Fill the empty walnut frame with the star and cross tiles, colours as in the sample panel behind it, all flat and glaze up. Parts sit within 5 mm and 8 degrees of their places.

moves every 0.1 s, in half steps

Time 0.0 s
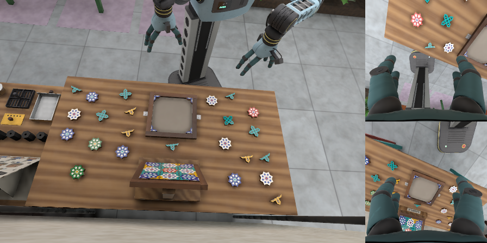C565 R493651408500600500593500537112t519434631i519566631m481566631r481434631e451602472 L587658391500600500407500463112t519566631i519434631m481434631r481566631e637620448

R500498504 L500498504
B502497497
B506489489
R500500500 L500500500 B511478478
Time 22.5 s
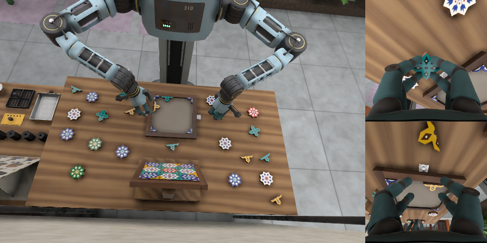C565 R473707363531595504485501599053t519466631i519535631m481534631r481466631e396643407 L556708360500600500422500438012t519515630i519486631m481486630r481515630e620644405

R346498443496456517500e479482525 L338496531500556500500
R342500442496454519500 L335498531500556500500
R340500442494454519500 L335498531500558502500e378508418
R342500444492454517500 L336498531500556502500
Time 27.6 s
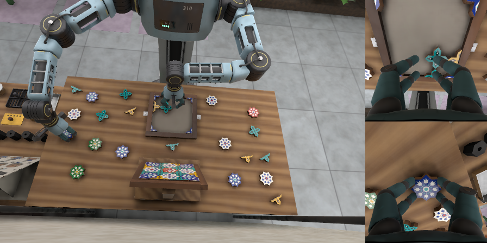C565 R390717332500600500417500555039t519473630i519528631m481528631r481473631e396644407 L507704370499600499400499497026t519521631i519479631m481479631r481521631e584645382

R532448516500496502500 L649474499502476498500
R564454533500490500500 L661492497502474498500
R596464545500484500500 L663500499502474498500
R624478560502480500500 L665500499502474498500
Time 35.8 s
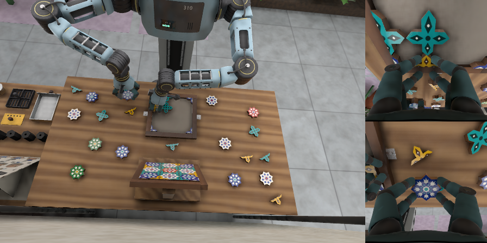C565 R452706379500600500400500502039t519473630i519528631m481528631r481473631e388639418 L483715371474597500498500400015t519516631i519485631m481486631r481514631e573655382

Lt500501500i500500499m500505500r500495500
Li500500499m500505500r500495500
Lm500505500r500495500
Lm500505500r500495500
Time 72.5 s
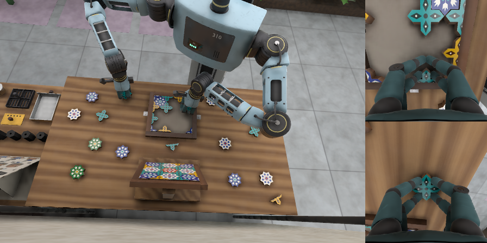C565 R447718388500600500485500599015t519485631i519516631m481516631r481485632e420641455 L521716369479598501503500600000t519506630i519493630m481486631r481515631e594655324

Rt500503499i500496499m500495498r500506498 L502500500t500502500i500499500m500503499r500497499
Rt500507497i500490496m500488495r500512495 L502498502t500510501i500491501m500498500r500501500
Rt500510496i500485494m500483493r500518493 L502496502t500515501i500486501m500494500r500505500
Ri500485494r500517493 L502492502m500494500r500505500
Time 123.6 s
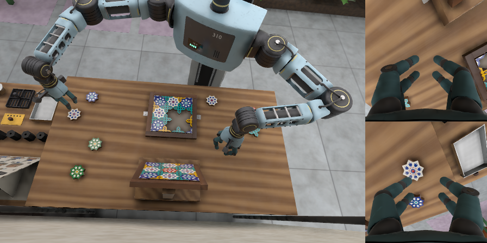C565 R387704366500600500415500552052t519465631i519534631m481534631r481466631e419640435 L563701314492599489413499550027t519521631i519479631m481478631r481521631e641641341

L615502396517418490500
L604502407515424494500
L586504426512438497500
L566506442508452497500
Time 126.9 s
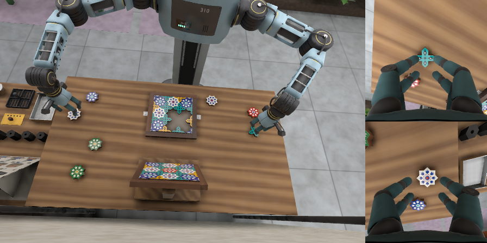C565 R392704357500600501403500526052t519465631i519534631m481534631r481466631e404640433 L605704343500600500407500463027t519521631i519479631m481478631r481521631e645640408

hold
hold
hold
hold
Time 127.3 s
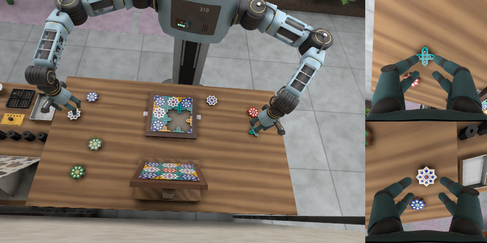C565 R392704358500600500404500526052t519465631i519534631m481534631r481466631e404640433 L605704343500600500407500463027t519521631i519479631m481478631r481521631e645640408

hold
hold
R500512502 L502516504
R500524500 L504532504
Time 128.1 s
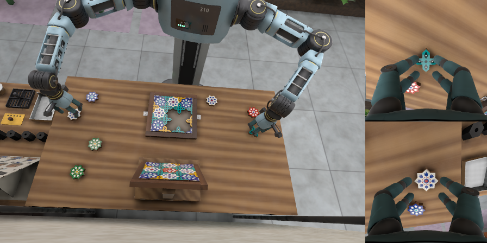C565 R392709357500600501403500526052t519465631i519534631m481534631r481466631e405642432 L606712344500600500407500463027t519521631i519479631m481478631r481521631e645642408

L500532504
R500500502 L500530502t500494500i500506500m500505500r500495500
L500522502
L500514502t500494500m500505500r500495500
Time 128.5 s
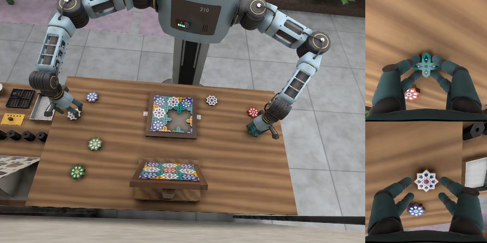C565 R392710357500600501403500525052t519465631i519534631m481534631r481466631e405642432 L606717344500600500407500463019t519517631i519482631m481481631r481518631e644643408

L500508502t500494500i500506500m500505500r500495500
Lt500499500i500506500m500505500r500495500
Li500501500m500505500r500497500
Lt500495498i500507497m500505498r500494498
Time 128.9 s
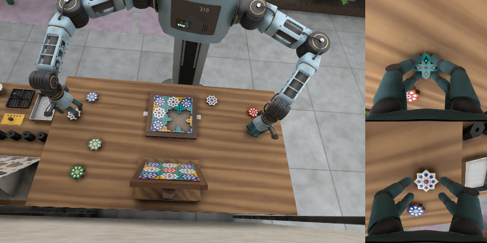C565 R392710357500600500403500525052t519465631i519534631m481534631r481466631e405642432 L606718344500600500407500463015t519516632i519484632m481485632r481516632e644643407

Lt500490496i500513494m500511495r500488495
Lt500487495i500518492m500516493r500483492
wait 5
L502498502
L502488502
L498472502
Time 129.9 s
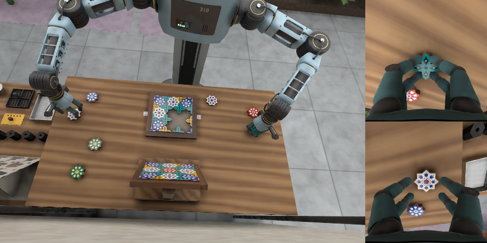C565 R392710357500600501403500525052t519465631i519534631m481534631r481466631e405642432 L606717344500600500407500463012t519514631i519485631m481486631r481514631e644643408

L486458504
L468450504500504500500
L434456508500508500500
L401464512500512500500
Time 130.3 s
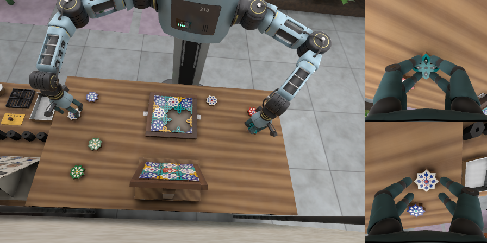C565 R392710357500600501403500525052t519465631i519534631m481534631r481466631e405642432 L598710345500600500406500466012t519514631i519485631m481486631r481514631e644642407

L367478515500516500500
L347490518500520500500e443518422
L337498521500522500500
L335498521500522500500
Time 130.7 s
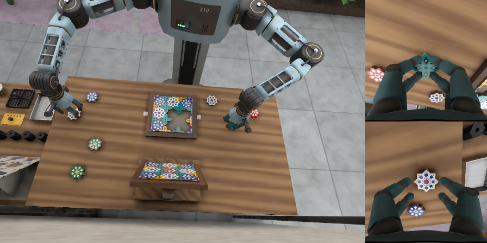C565 R392710357500600501403500525052t519465631i519534631m481534631r481466631e405642432 L572708347501600500403501477012t519514631i519485631m481486631r481514631e635645395

L335498521500520502500
L333498521500520502500
L333500519500520502500
L335500519500522502500
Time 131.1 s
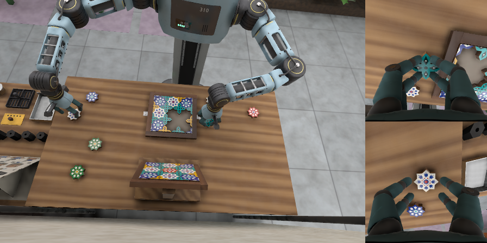C565 R392710357500600501403500525052t519465631i519534631m481534631r481466631e404642432 L543708350501600500401501489012t519514631i519485631m481486631r481514631e616649380

L347500520500520502500
L363500518498518502500
L389502515498514502500
L417506512498510502500
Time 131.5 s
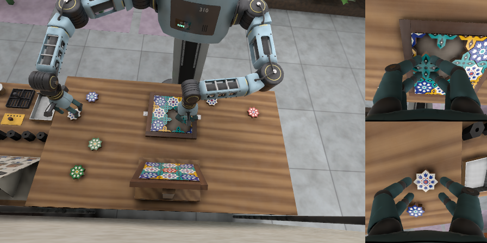C565 R391710357500600500403500525052t519465631i519534631m481534631r481466631e404642432 L519708353501600500400501500012t519514631i519485631m481486631r481514631e595651373

L447508508498508502500
L470510503
L488510501
L498510500
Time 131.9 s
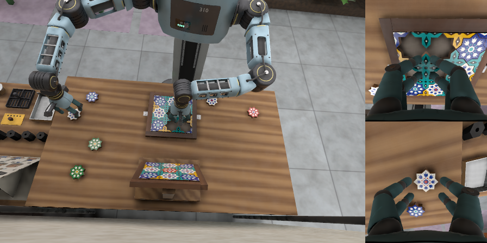C565 R391710357500600501403500525052t519465631i519534631m481534631r481466631e404642432 L513710354501600500400501502012t519514631i519485631m481486631r481514631e588652372

hold
L502504502
hold
hold
hold
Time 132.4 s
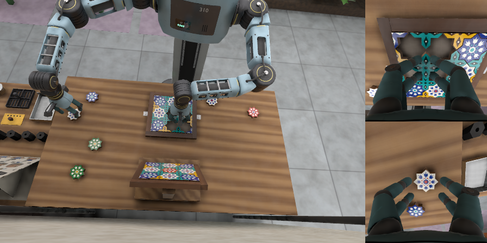C565 R391710357500600501403500525052t519465631i519534631m481534631r481466631e404642432 L513711354500600500400500502012t519514631i519485631m481486631r481514631e588653373

hold
hold
hold
L504498502
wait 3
R502516502 L502502502
R504532502500502500500 L502506500
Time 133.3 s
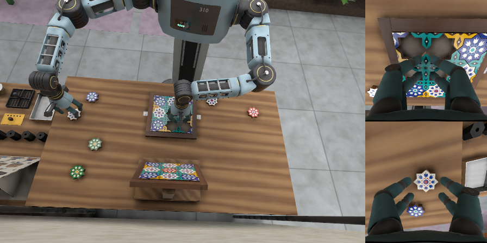C565 R391711357500600500403500525052t519465631i519534631m481534631r481466631e405643432 L514711354500600500400500502012t519514631i519485631m481486631r481514631e588653373

R504540502 L502512500
R502534502 L502516502
R502522502 L502518504
R502512502t500505500i500495500m500495500r500505500 L502516504
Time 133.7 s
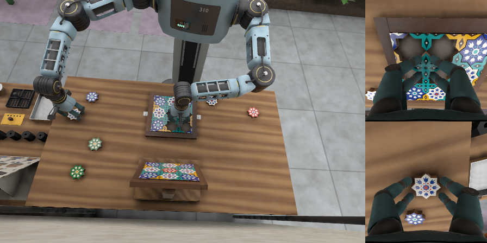C565 R391717357501600501404500526052t519465631i519534631m481534631r481466631e405645431 L513714354500600500400500502012t519514631i519485631m481486631r481514631e588654373

L502512502
R502502502t500505500i500495500r500505500 L502510502
Rt500505500i500495500m500495500r500505500 Lt500490496m500516493r500485494
Rt500505500i500495500m500495500r500505500 Lt500492498i500513495m500512495r500489496
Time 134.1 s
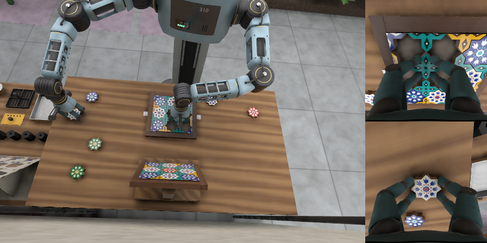C565 R392718357501600501404500526042t519471631i519529631m481530631r481471631e405645430 L514716354500600500400500502012t519514631i519485631m481486631r481514631e587655373

Rt500499500i500499500m500499500r500505500 Lt500497499i500505498m500504498r500496498
Rt500503499i500494499m500495499r500505499 Lt500501500i500499500m500499500r500501500
Rt500508498i500487497m500488497r500511497 L502496500t500503500i500497500m500497500r500503500
Rt500512497i500482495m500482495r500516495 L502492500t500505500i500495500m500495500r500505500
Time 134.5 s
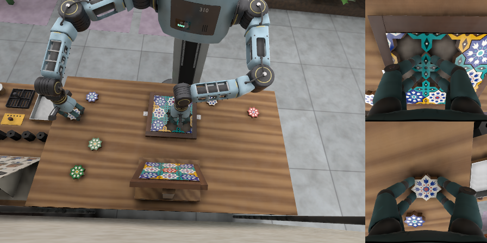C565 R392718357500600501404500526040t519472631i519528631m481529631r481472631e405645430 L514716354500600500400500502016t519516631i519483632m481484631r481516631e587655373

Rm500483496r500516496 L502480502t500506500i500495500m500494500r500505500
L504468504t500505500i500495500r500505500
L511458509500498500500t500515500i500485500m500485500r500515500
L524454517500494500500r500514500
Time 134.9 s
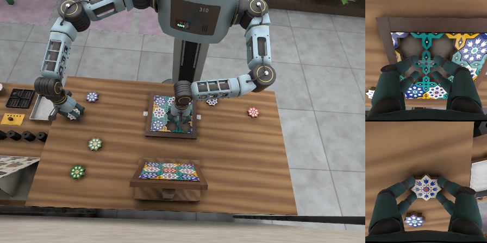C565 R391718357500600501404500526039t519473630i519528631m481528631r481473631e405645430 L514711354500600500400500502032t519524632i519476632m481476631r481523631e588653373

R502484502 L546464533500488500500
R506470503 L568478550500484500500
R516456502 L590490566502478500500
R534450500498504500500 L606498576502474500500t500501500
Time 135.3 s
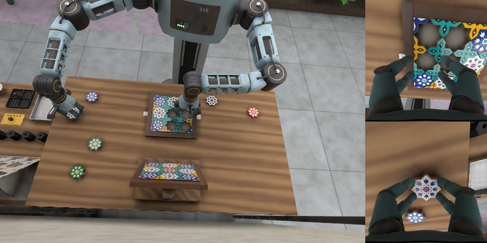C565 R392715357500600500404500526039t519473630i519528631m481528631r481473631e405644431 L524707361500600499400500493052t519534631i519466631m481466631r481534631e600652374

R564452497498508500500 L612500582502472500500
R594462491500514500500 L612502584502472498500e608492548
R623476488500516500500 L606502578502472498500
R643490487500520500500 L597504571504474498500
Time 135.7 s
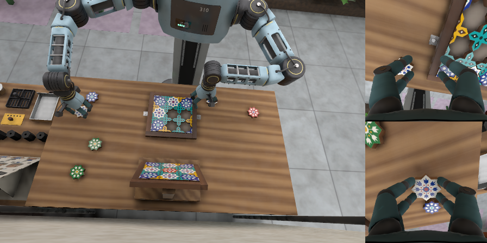C565 R406708356500600500406500533039t519473630i519528631m481528631r481473631e404642432 L543707375499600498403499477052t519534631i519466631m481466631r481534631e619651382

R655496486500520500500 L577506559504480500500
R658498488502522500500 L560506545504486498500
R658498488502522498500e532504444 L540510530502490498500
R658500488500522498500e539504437 L524512517
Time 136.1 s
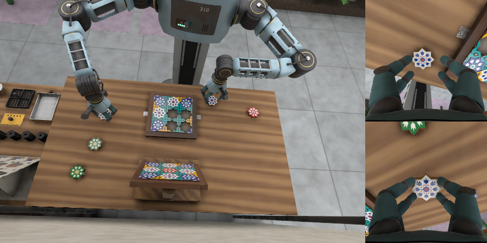C565 R434708353499600500411499545039t519473630i519528631m481528631r481473631e408643425 L554708383500600499406500467052t519534631i519466631m481466631r481534631e630650391

R655498486500522498500e548504430 L511512511
R655498486500520498500 L505510505
R655498486500520498500 L502506504
R658498488500522500500 L502504502
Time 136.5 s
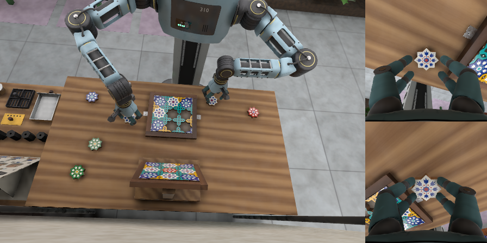C565 R461708350500600500417500556039t519473630i519528631m481528631r481473631e417644412 L556710384500600500406500466052t519534631i519466631m481466631r481534631e631650392

R658498488500522500500
R656498488498522498500
R644500489498520498500
R630500491498518498500
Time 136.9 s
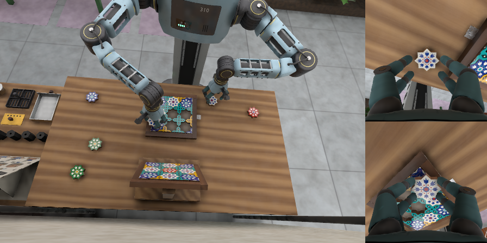C565 R488708348500600500425499567039t519473630i519528631m481528631r481473631e433646400 L556710384500600500406500466052t519534631i519466631m481466631r481534631e631650392

R606502494500514498500
R580504495500510498500
R550508496498506498500
R528510499498504500500
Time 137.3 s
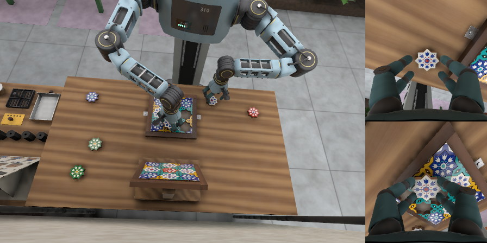C565 R504709346500600501430499572039t519473630i519528631m481528631r481473631e445647395 L556710384500600500406500466052t519534631i519466631m481466631r481534631e631650392

R512510501
R504508502
R500506502
R498504502
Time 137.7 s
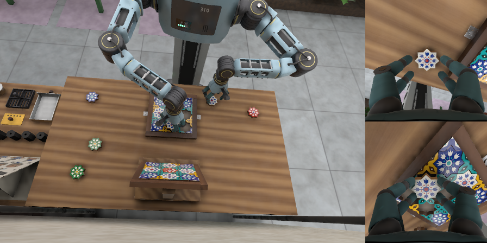C565 R506710346500600500431499572039t519473630i519528631m481528631r481473631e447648394 L556710384500600500406500466052t519534631i519466631m481466631r481534631e631650392

hold
hold
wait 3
R496498502 L496498502
hold
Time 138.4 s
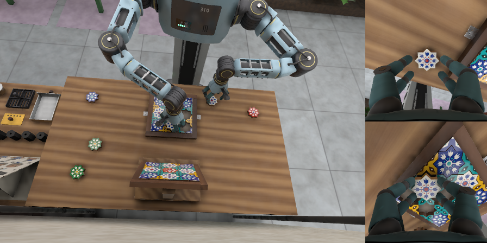C565 R506711346500600500431500572039t519473630i519528631m481528631r481473631e447648395 L556710384500600500406500466052t519534631i519466631m481466631r481534631e631650392

R496500502 L496500502
hold
L498500502
hold
hold
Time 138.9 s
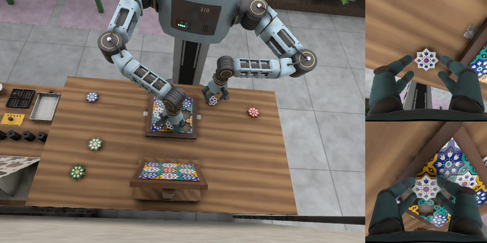C565 R505711346500600500431500572039t519473630i519528631m481528631r481473631e447648395 L555710384500600500406500466052t519534631i519466631m481466631r481534631e631650391

R498500504500502498500 L498516502
R500502504 L498532502
R500506502500502500500 L498540502
R500508502 L500534502
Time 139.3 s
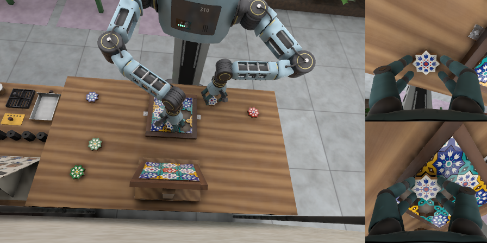C565 R505712346500600500432500573039t519473630i519528631m481528631r481473631e446649395 L555715384500600500406500466052t519534631i519466631m481466631r481534631e631652392

R498508502 L500524502
R498506502 L500514502t500495500i500505500m500505500r500495500
R498504502 L498508502
R498504502 Lt500495500i500505500m500505500r500495500
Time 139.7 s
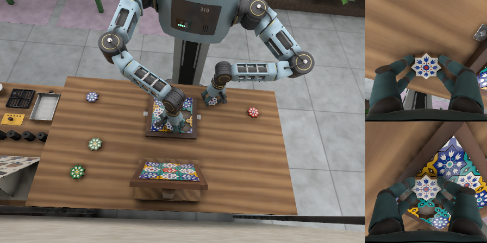C565 R505713346500600500432500573039t519473630i519528631m481528631r481473631e447649395 L555718384500600500406500466045t519530631i519469632m481469631r481530631e630653392

Lt500495500i500506500m500505500r500495500
Rt500507499i500487497m500488497r500512497 L498500502500498500500t500494500i500506500m500505500r500495500
Rt500502499i500496499m500496499r500504499 Lt500499500i500502500m500501500r500499500
Rt500499500i500501500m500501500r500499500 Lt500495499i500508498m500507499r500493499
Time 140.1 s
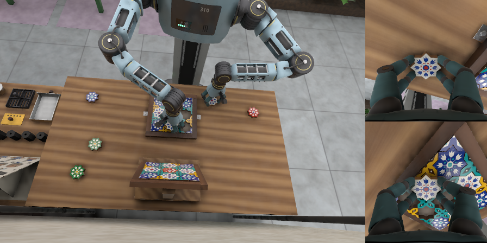C565 R505713346500600500432500573040t519472630i519528631m481528631r481472631e447649395 L555718384500600500406500465041t519528632i519471632m481471631r481529631e630654392

R500496502t500497500i500503500m500503500r500497500 Lt500491497i500515495m500514496r500486496
R500492502t500496500i500504500m500504500r500496500 Lt500488496i500519494m500518495r500482495
R500480502 Lt500489497i500518495r500483495
R496470502t500497500i500504500m500504500r500496500
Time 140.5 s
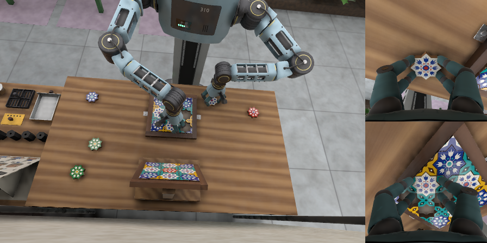C565 R505712346500600500432500573047t519468630i519532631m481532631r481469631e447649395 L555718384500600500406500465039t519527631i519472631m481472631r481527631e630654392

R485466508t500498500
R469468514500502500500 L500496502
R439478525500504500500t500499500 L500484502
R407488535500508500500r500499500 L496472500500502500500
